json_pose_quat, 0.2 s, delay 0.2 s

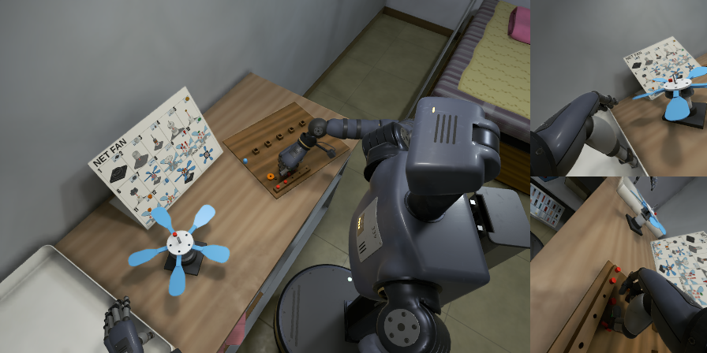R 300 -402 35, 12 -7 -99, 68 73 3, 12, tips 17 27 106, 17 66 108, 6 43 74, -10 40 66, -22 39 60. L 668 213 151, 16 -54 -82, -67 55 -50, 96, tips 15 12 123, 21 -106 124, 4 -106 125, -13 -107 122, -28 -104 102. Base. Camera 358 361 1088, 2 -57 -82, -99 -11 5
{"right": {"position": [0.300, -0.402, 0.035], "rotation": [0.068, 0.368, 0.927, -0.012], "gripper": 0.012, "thumb": [0.017, 0.027, 0.106], "index": [0.017, 0.066, 0.108], "middle": [0.006, 0.043, 0.074], "ring": [-0.010, 0.040, 0.066], "little": [-0.022, 0.039, 0.060]}, "left": {"position": [0.668, 0.213, 0.151], "rotation": [0.030, 0.368, -0.881, 0.296], "gripper": 0.096, "thumb": [0.015, 0.012, 0.123], "index": [0.021, -0.106, 0.124], "middle": [0.004, -0.106, 0.125], "ring": [-0.013, -0.107, 0.122], "little": [-0.028, -0.104, 0.102]}, "base": [0.000, 0.000, 0.000]}

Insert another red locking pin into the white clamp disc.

{"right": {"position": [0.299, -0.401, 0.022], "rotation": [0.068, 0.368, 0.927, -0.013], "gripper": 0.013, "middle": [0.006, 0.044, 0.073], "ring": [-0.010, 0.040, 0.065], "little": [-0.021, 0.039, 0.060]}}
